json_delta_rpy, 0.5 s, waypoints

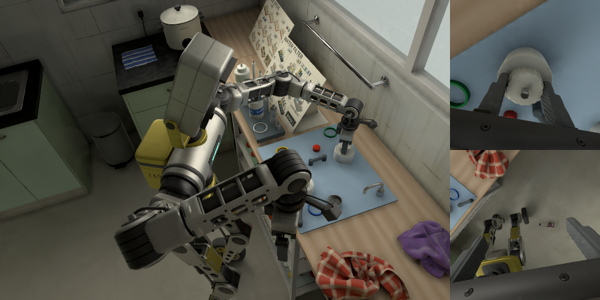R 368 -270 479, 0 0 -100, 0 -100 0, 110. L 518 380 74, 0 0 -100, -15 -99 0, 46. Base. Camera 412 -639 1158, -26 63 -74, 96 26 -12

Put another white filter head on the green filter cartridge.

{"left": {"position": {"x": -4.4, "y": 1.4, "z": 19.4}, "rotation": {"roll": 0.0, "pitch": 0.0, "yaw": 1.0}, "grip": 0.37}}
